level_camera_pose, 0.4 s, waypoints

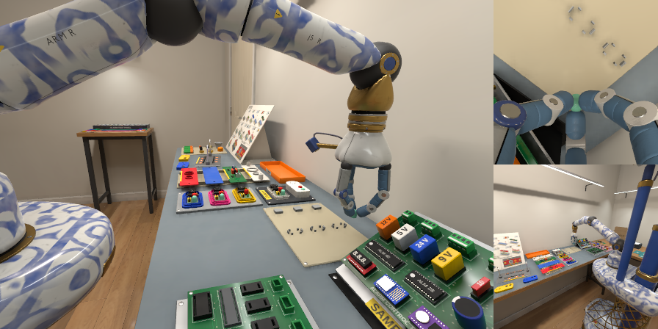R 211 188 396, 2 100 1, 88 -2 47, 7, tips 0 -11 146, 10 6 147, -10 6 147. Base. Camera 265, 0 26 97, 100 -2 0
R553547349502600501588498547007t500500500i500500500m500500500 B500500500

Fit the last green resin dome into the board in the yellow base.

R523544376501600501600499502000t500504498i494497497m506497497
